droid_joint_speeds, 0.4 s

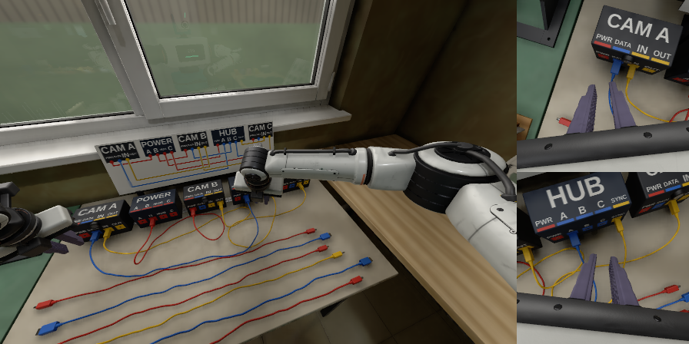R joints 89 4 -102 81 67 -76 87, 547 31 98, 39 -3 -92, -7 -100 0, 23. L joints 64 104 -83 123 61 -64 78, 341 546 97, 26 30 -92, 75 -66 0, 23. Torso joints 288. Base. Camera 154 7 561, 76 7 -65, 9 -100 0

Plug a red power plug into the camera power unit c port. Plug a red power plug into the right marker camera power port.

[-0.02, 0.15, 0.03, 0.26, -0.03, -0.33, 0.77, 0.82, -0.02, 0.05, -0.01, 0.19, -0.07, -0.29, 0.81, 0.82, 0.000, 0.000, 0.000, 0.000]
